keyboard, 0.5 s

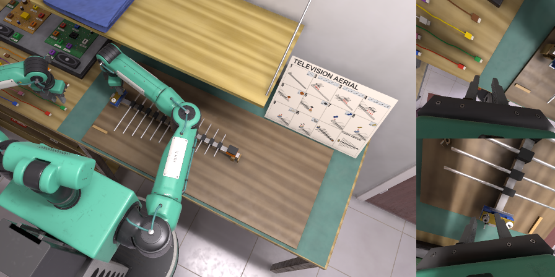R -313 1249 765, 0 100 -1, 5 -1 -100, 40. L -545 1222 686, 1 100 1, 99 -1 -14, 28. Base. Camera 1343, 4 92 40, 100 -4 0

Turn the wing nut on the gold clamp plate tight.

R> d1 w1 q57
